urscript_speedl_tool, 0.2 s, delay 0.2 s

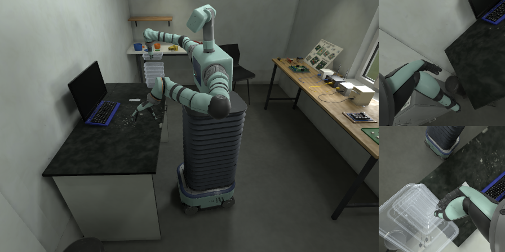R -321 574 1870, -8 68 73, 5 73 -68, 3, tips 12 32 105, 17 47 105, 4 48 105. L -215 578 874, 0 100 0, 98 0 20, 81, tips 13 10 103, 18 -89 104, 3 -90 105. Base. Camera 881, 0 57 82, 100 0 0

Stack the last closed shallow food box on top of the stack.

speedl(in_tool([0.000, 0.000, 0.000, 0.00, 0.00, 0.00]), a=5) # right
rq_move(255) # right
set_thumb([0.000, 0.000, 0.000]) # right
set_index([0.000, 0.000, 0.000]) # right
set_middle([0.000, 0.000, 0.000]) # right
speedl(in_tool([0.000, 0.000, 0.000, 0.00, 0.00, 0.00]), a=5) # left
rq_move(0) # left
set_thumb([0.000, 0.000, 0.000]) # left
set_index([0.000, 0.000, 0.000]) # left
set_middle([0.000, 0.000, 0.000]) # left
set_base([0.000, 0.000, 0.00])
